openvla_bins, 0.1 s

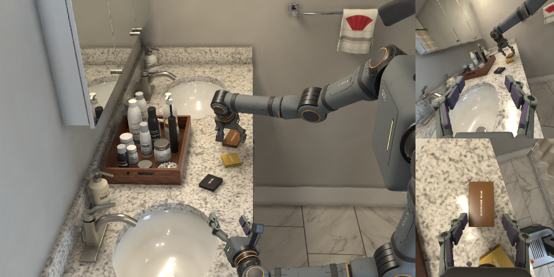R 93 -5 1947, 20 53 83, 92 18 -34, 74. L 55 221 1423, -28 -56 78, 89 16 43, 84. Camera 1106, -4 -84 -55

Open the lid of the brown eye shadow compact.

128 125 131 129 127 128 177 128 128 128 128 128 128 202
